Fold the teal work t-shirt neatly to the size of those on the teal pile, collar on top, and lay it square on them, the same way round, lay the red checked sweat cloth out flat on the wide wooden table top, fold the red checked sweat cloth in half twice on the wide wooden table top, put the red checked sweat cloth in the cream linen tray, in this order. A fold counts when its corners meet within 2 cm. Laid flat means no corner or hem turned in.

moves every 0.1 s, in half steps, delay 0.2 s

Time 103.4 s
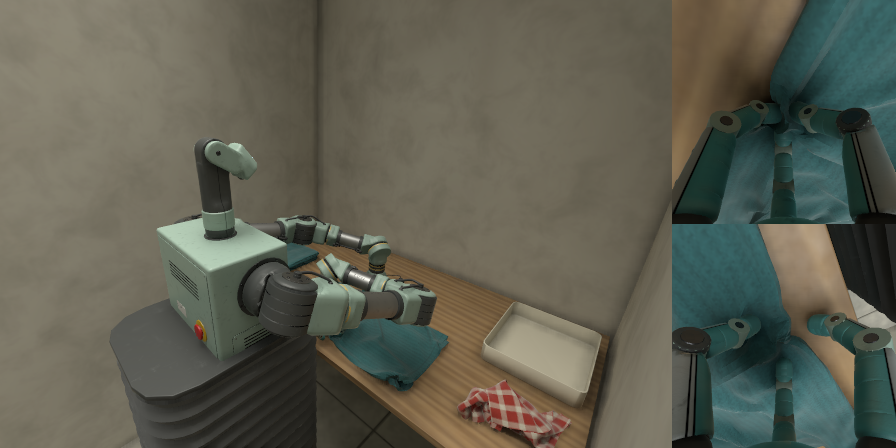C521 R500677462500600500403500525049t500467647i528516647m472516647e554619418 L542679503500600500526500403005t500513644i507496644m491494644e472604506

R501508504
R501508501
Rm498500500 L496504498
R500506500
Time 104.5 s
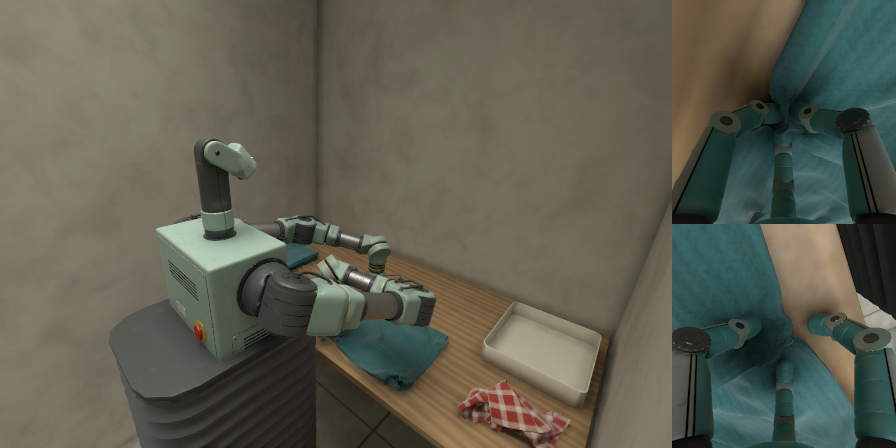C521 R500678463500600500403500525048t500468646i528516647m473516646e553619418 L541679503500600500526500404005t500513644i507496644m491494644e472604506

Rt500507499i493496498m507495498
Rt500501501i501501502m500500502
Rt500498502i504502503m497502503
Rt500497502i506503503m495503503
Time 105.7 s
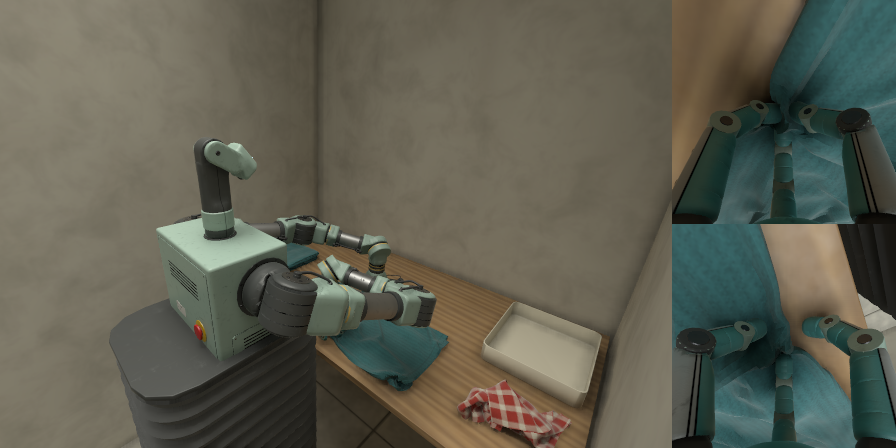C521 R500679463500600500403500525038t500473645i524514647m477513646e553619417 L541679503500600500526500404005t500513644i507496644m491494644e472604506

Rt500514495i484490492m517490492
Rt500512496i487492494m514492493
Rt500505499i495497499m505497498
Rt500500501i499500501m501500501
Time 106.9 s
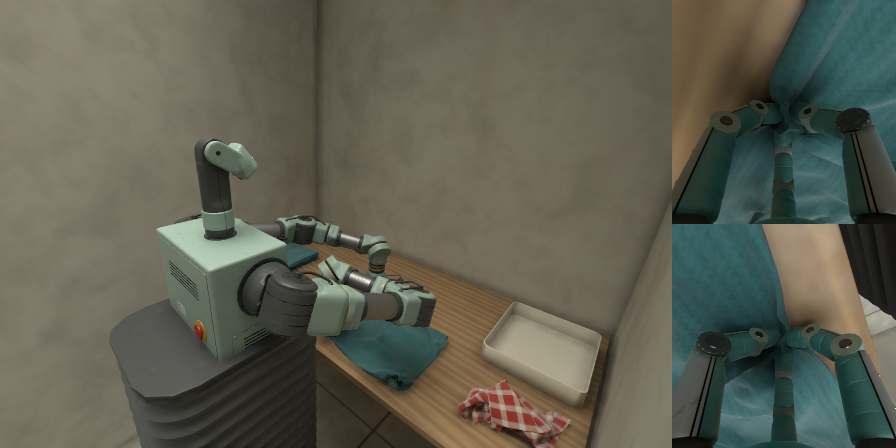C521 R500679463500600500403500525005t500488644i508504643m491505643e553620417 L541679503500600500526500404005t500513644i507496644m491494644e472604506

Rt500520488i476487481m524486481
Rm525486480
Rt500520487i476486480
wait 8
R497492500 L496496498
R497484500 L496488498
R497472500 L496476498
R499464499 L496464498
R499454499 L496452498
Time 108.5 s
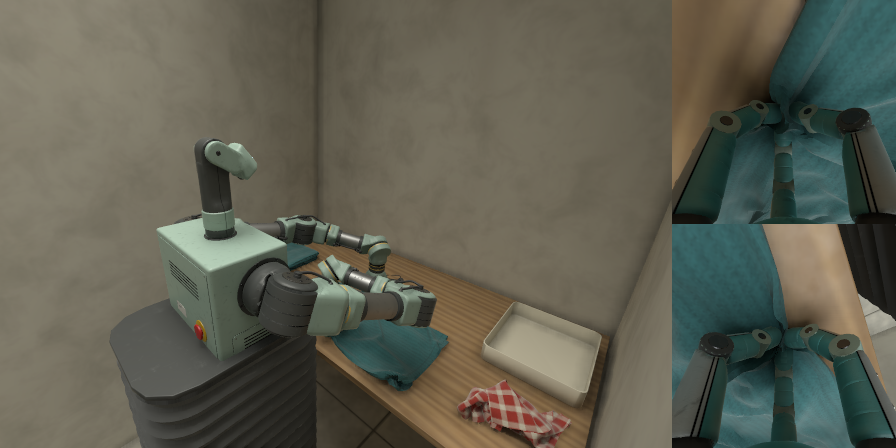C521 R500678463500600500403500525003t500489644i507504643m492505643e553619418 L541678503500600500526500403005t500513644i507496644m491494644e472604506

R499446499 L496444498
R499438499 L497436497
R497432500 L497430497e501468504
R497424500 L499424499
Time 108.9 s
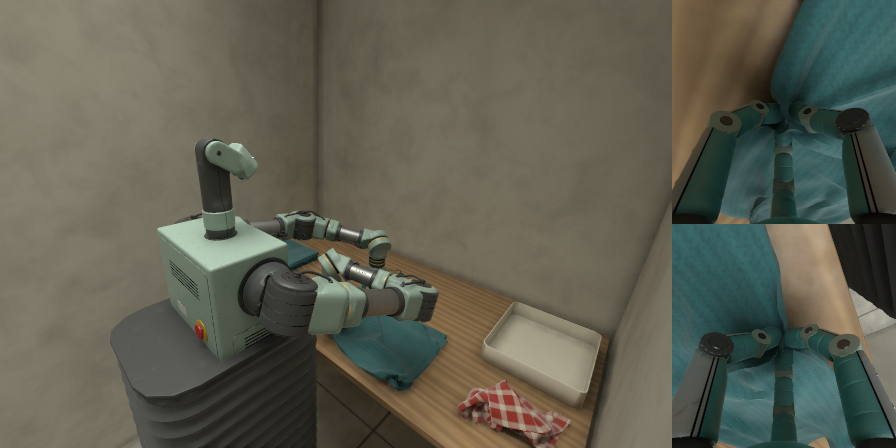C521 R501672463500600500403500525003t500489644i507504643m492505643e554615419 L541672503500600500526500403005t500512644i507496644m491494644e472599508

R497418500 L497418500
R497414500 L497412500
R497412497 L496412498
R497412497 L496412498
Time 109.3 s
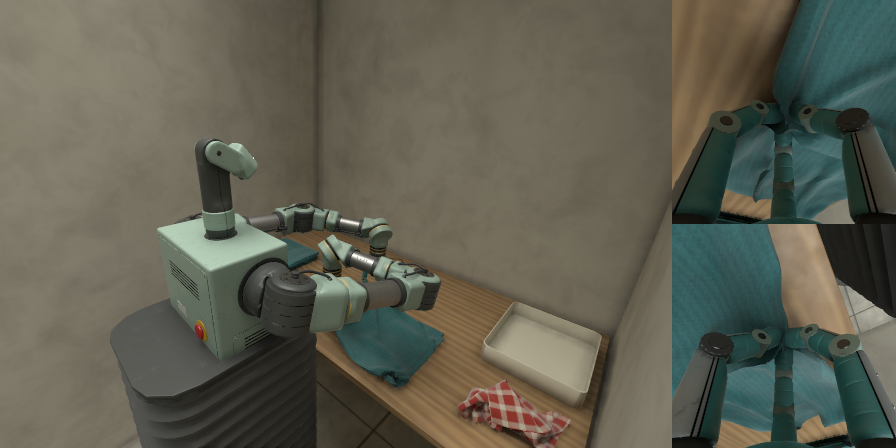C521 R501660463500600500403500525003t500489644i507504643m492505643e556607421 L541660503500600500526500403005t500512644i507496644m491494644e471593510

R499414499 L496414498
R497416500 L499414499
R497418500 L499416499
R497418500 L499418499
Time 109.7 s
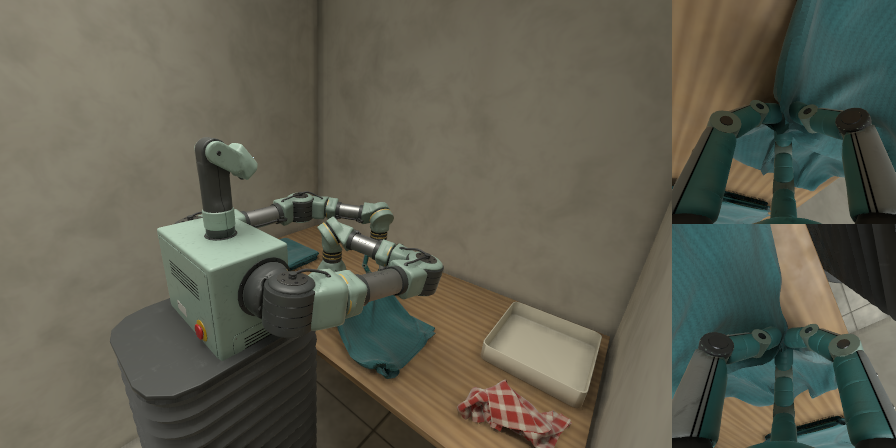C521 R501646463500600500403500525003t500489644i507504643m492505643e556597423 L541646503500600500526500404005t500512644i507496644m491494644e471583510

R497420497 L496420498
R496422498 L494422500
R494424500500498500500 L493424501500498500500
R493426501501496499500 L487426507500496500500
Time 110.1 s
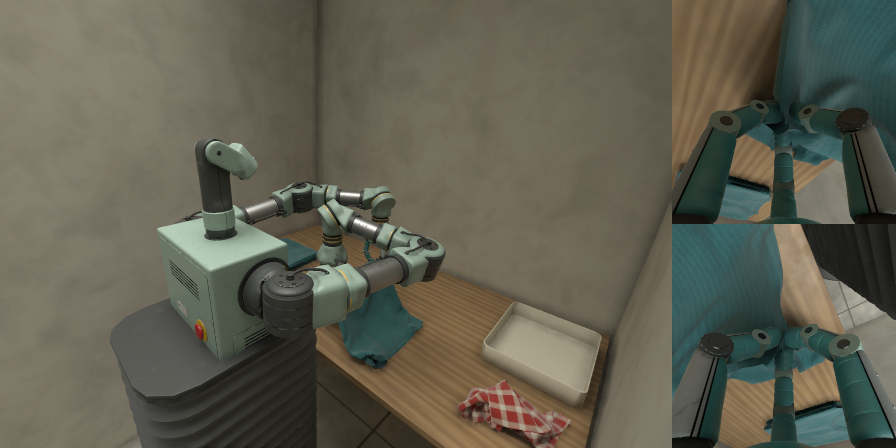C521 R501632463500600500403500525003t500489644i507504643m492505643e556587424 L541632503500600500526500403005t500512644i507496644m491494644e471574509

R490428504503494500500 L478428512503494500500
R486430505504490499500 L470428520504490499500
R483430508504488499500 L463430524504488499500
R479432509506486497500 L454432530504484499500
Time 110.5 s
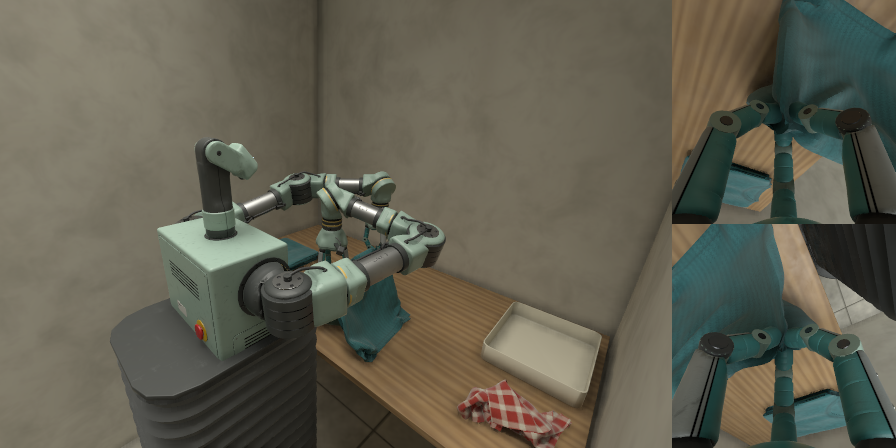C521 R500620463500600501403500524003t500489644i507504643m492505643e555578425 L540620505500600500528500404005t500512644i507496644m491494644e469566508

R476434512506484497500 L447434534507484499500
R473436515509480497500 L441436540509480497500e450468528
R471438516509478497500 L434438544509478497500
R470440520509476497500 L428440546509476497500
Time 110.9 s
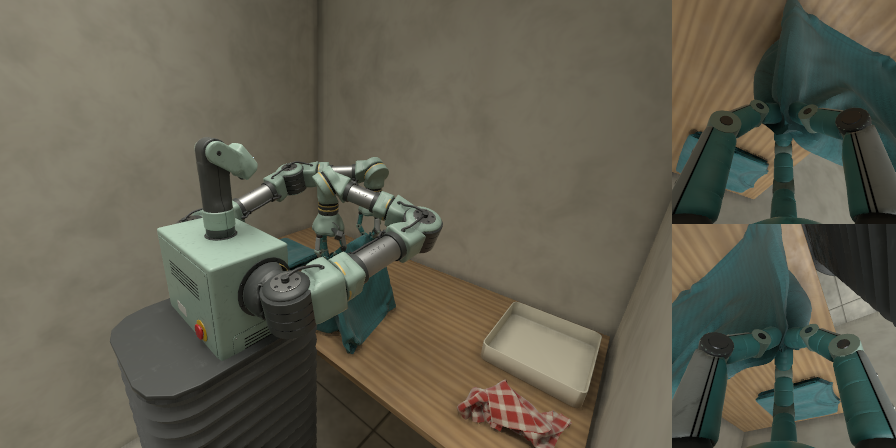C521 R497609465501600504401500516003t500489644i507504643m492505643e552569426 L534609510501600503536503407005t500512644i507496644m491494644e463558511

R468442522510476496500 L422442549509476497500
R468444525510474496500 L418444550510474496500
R468446525511472495500 L414446552510472496500
R467448529511470495500 L410448553511470495500
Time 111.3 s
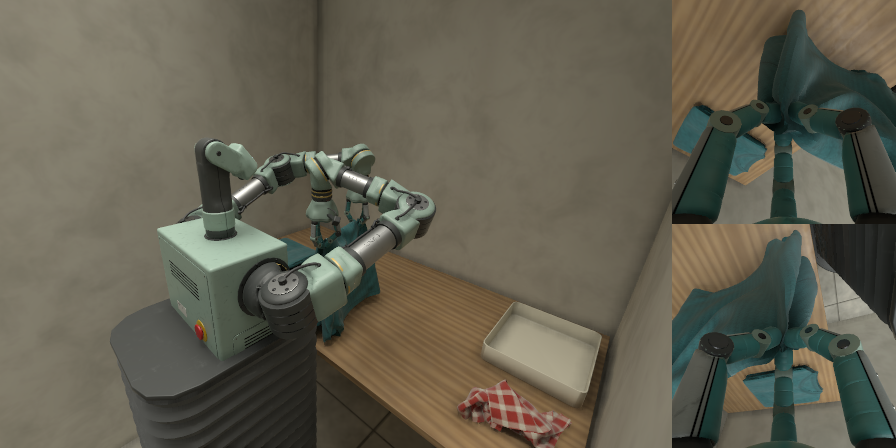C521 R493599469502600508400502503003t500489644i507504643m492504643e547560428 L523599518502600509547507412005t500512644i507496644m492494644e452552517

R467452529512470492500 L407450553511470495500
R467454532512470492500 L404452553512470492500
R467456535512470492500 L402454554512470492500
R465458536512468492500 L401458553512468492500e407492522
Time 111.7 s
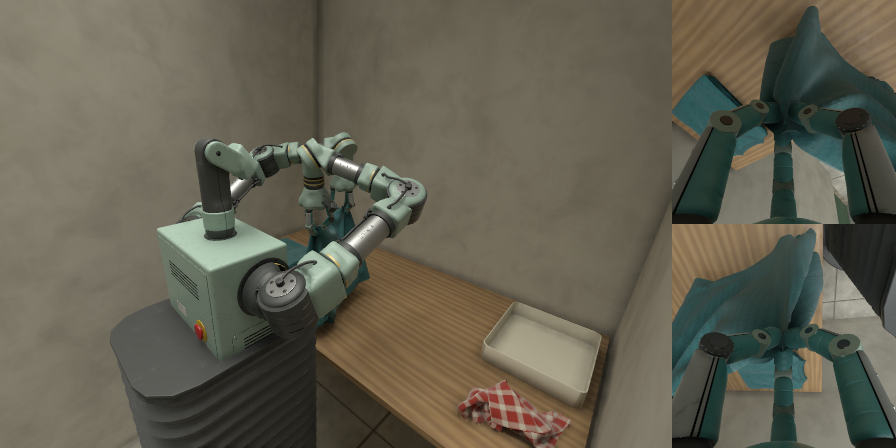C521 R487591474503599515401505486003t500489644i507504642m491504643e542553430 L508591528503599515562510422005t500512644i508497644m492494644e437547523

R467460537513468490500 L400462551512468492500
R468464539513468490500 L400464548510468490500
R469466540512470489500 L400466546510470490500
R468470542512470489500 L401468544512470489500
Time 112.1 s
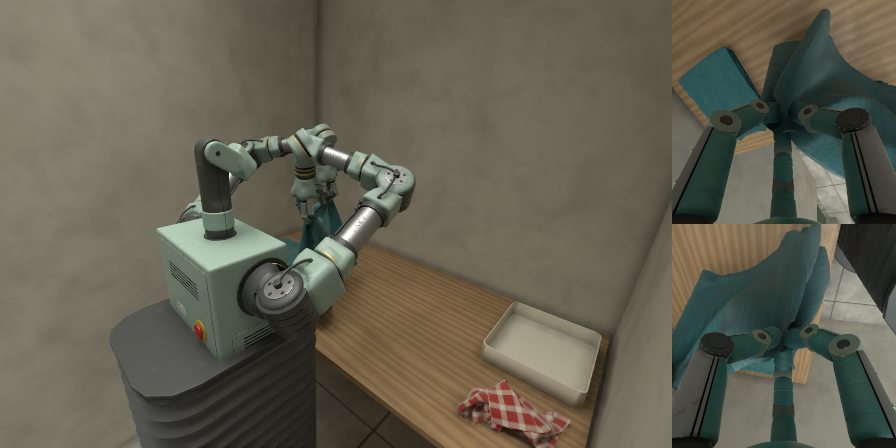C521 R482584481505597522406512469003t500489644i507504642m491504643e535546432 L492584538505597522575511435005t500512644i508497644m492494643e421544527

R469472543513470488500 L403472540512470489500
R469476543513470488500 L404476539512470489500
R472480543510472488500 L407480536509472489500
R471486542510474488500 L413486533509474489500
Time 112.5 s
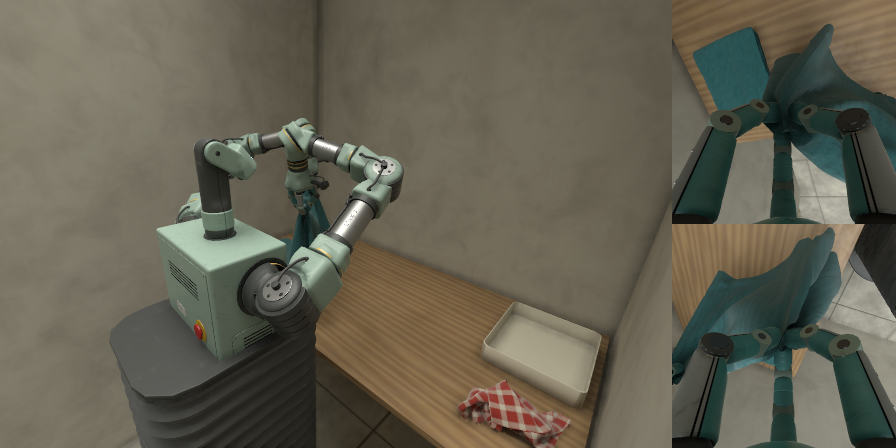C521 R477579489507595529414520454003t500489643i507504642m491504643e529541435 L475579547507595529586509450004t500512644i508497644m492494643e404544529

R473492542510476488500 L414490532509474489500
R473496542510476488500e470506523 L420496529509476489500
R476496539509478489500 L424496525509476489500
R476498536507478490500 L432498521507478490500
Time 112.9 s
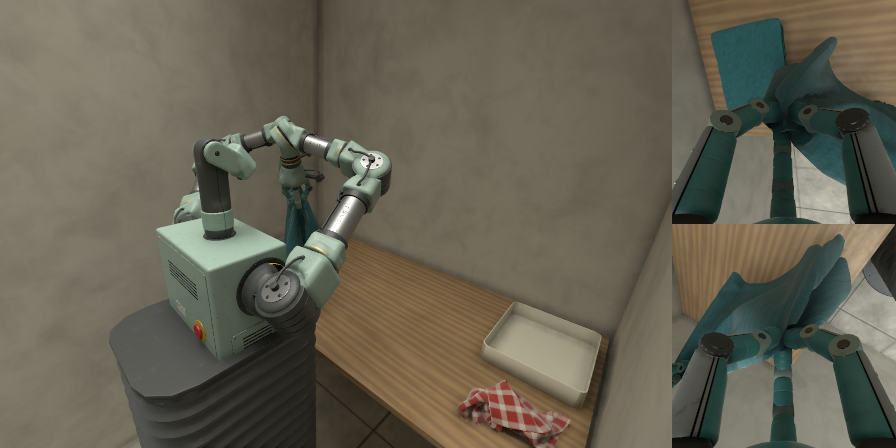C521 R472576497509593536424529443003t500489643i507504642m491504643e523539437 L460577553509593535593505465004t500512644i508497644m492494643e389546529

R479498533507480490500 L437496518507480490500
R481498529507482490500 L446496516506484492500
R482496525506486492500 L452496513506486492500
R484496521504488493500 L460496510504488493500
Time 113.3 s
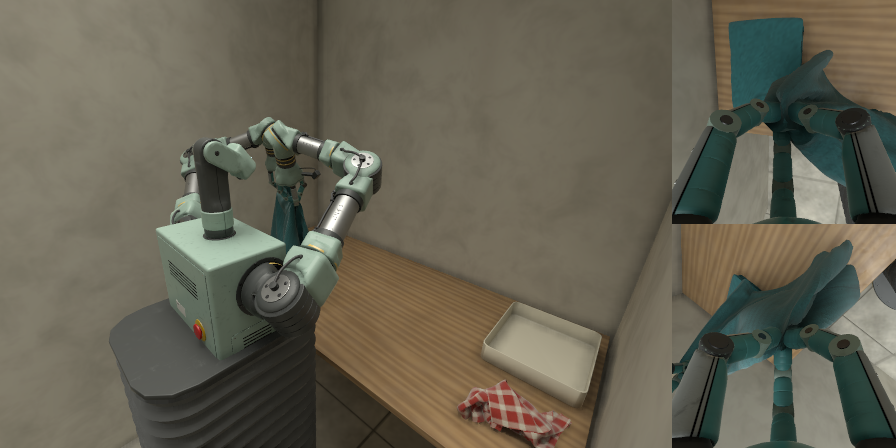C521 R468576504510591541434536435003t500489643i507504642m491504643e518540441 L448577558510591541597500477004t500512644i508497644m493494643e378550528

R488496517504490493500 L466496508504488496500
R491498511 L476496504503492497500
R496498507503496497500 L484496501503494497500
hold
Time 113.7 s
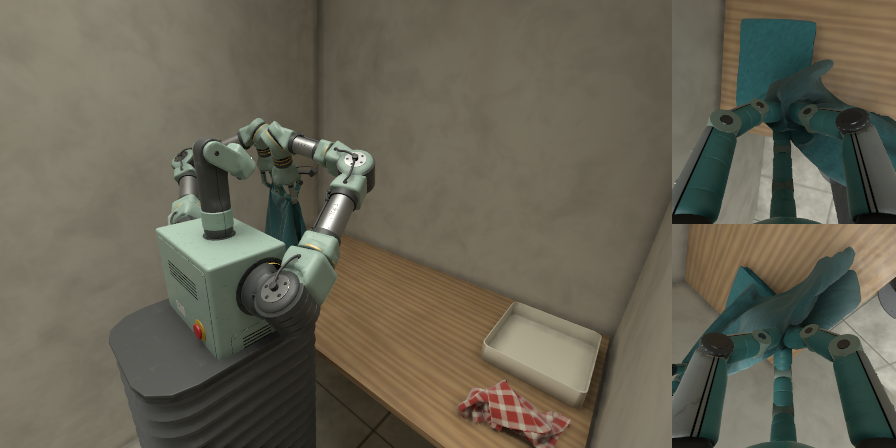C521 R465576509511589544441541431003t500489643i507504642m491504643e514539442 L441577561511589544599496485004t500512644i508497644m493494643e371553527

R500496500
hold
hold
hold
